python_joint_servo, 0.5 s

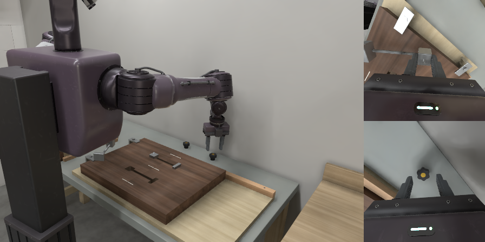R joints 86 26 -106 53 -71 8 77, 625 -232 46, 4 4 -100, 67 -75 0, 52. L joints 106 39 -114 132 -71 -1 -65, 330 129 114, 0 0 -100, 91 40 0, 29. Torso joints 788. Base. Camera -503 -683 630, 82 45 -35, 50 -87 3
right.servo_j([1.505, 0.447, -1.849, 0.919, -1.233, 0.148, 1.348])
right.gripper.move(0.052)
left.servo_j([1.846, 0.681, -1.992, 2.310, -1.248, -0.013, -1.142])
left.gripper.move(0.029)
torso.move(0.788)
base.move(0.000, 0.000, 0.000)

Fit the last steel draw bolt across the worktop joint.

right.servo_j([1.504, 0.448, -1.849, 0.920, -1.231, 0.147, 1.349])
left.servo_j([1.776, 0.326, -1.925, 2.235, -1.224, -0.025, -0.278])
left.gripper.move(0.019)
